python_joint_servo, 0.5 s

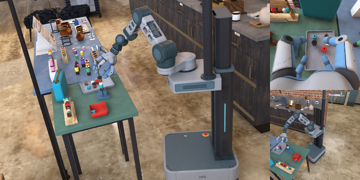R joints -44 96 39 102 -44 17 84, 627 -95 109, 65 25 -71, -23 -84 -50, 80, tips 0 -49 157, 49 0 158, 0 50 157, -50 0 157. Torso joints 568. Base. Camera 173 1872 1013, 10 -87 -47, -99 -5 -12
arm.servo_j([-0.765, 1.682, 0.684, 1.785, -0.776, 0.292, 1.465])
arm.gripper.move(0.080)
arm.move_thumb(0.000, -0.049, 0.157)
arm.move_index(0.049, 0.000, 0.158)
arm.move_middle(0.000, 0.050, 0.157)
arm.move_ring(-0.050, 0.000, 0.157)
torso.move(0.568)
base.move(0.000, 0.000, 0.000)

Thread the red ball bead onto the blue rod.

arm.servo_j([-0.643, 1.521, 0.891, 1.532, -0.784, 0.307, 1.509])
arm.move_thumb(0.000, -0.048, 0.157)
arm.move_middle(0.000, 0.049, 0.157)
torso.move(0.569)
